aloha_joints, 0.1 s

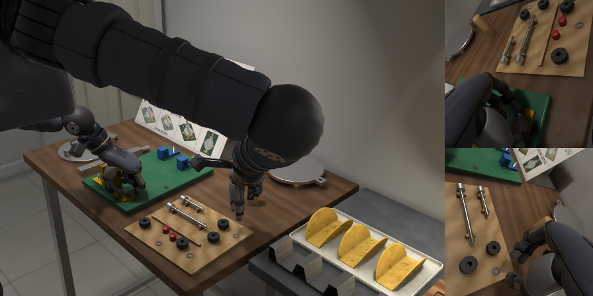R joints 64 59 -109 109 48 -21 16, 420 -194 80, 0 0 -100, 59 81 0, 19, tips 15 30 124, 23 63 125, 7 64 125, -10 40 66, -22 39 59. L joints -15 31 -40 121 5 -54 12, 287 87 29, -3 2 -100, -79 61 4, 4, tips 19 -33 107, 19 -58 108, 6 -45 62, -10 -43 56, -22 -42 51. Torso joints 920. Base. Camera -164 -884 699, 55 70 -46, 79 -61 0
[-0.269, 0.542, -0.704, 2.103, 0.084, -0.940, 0.218, 0.04, 0.019, -0.033, 0.107, 0.019, -0.058, 0.108, 0.006, -0.045, 0.062, -0.010, -0.043, 0.056, -0.022, -0.042, 0.051, 1.111, 1.038, -1.903, 1.897, 0.841, -0.359, 0.281, 0.19, 0.015, 0.030, 0.124, 0.023, 0.063, 0.125, 0.007, 0.064, 0.125, -0.010, 0.040, 0.066, -0.022, 0.039, 0.059, 0.920, 0.000, 0.000, 0.000]

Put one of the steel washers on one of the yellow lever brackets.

[-0.289, 0.551, -0.697, 2.092, 0.069, -0.875, 0.223, 0.00, 0.019, -0.036, 0.105, 0.019, -0.054, 0.106, 0.006, -0.044, 0.064, -0.010, -0.043, 0.057, -0.021, -0.042, 0.052, 1.112, 1.038, -1.904, 1.896, 0.841, -0.359, 0.281, 0.19, 0.015, 0.030, 0.124, 0.023, 0.063, 0.125, 0.007, 0.064, 0.125, -0.010, 0.040, 0.066, -0.021, 0.039, 0.060, 0.920, 0.000, 0.000, 0.000]
